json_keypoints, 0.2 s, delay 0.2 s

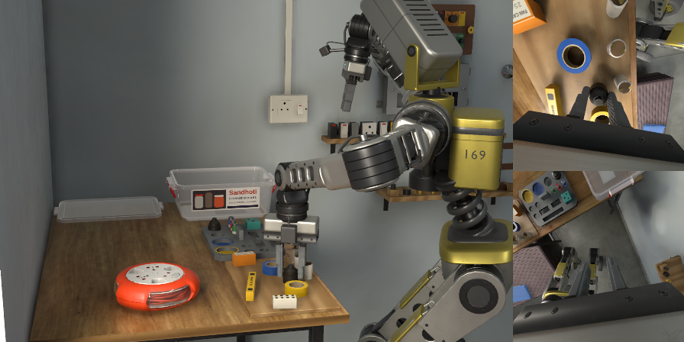R 269 -181 323, 16 5 -99, 26 -96 -1, 30. L 292 311 32, 0 0 -100, -100 -8 0, 33. Base. Camera -58 1747 594, 28 -93 -23, -96 -29 1
{"right": {"points": [250.0, -187.3, 441.2, 262.7, -157.3, 323.0, 275.9, -205.4, 322.7]}, "left": {"points": [291.6, 311.6, 152.5, 265.2, 308.8, 32.5, 317.9, 313.2, 32.5]}, "base": [0.0, 0.0, 0.000]}

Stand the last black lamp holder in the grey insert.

{"left": {"points": [294.1, 310.3, 171.5, 268.5, 307.6, 51.6, 319.6, 311.8, 51.5]}, "base": [-0.2, 0.0, 0.000]}
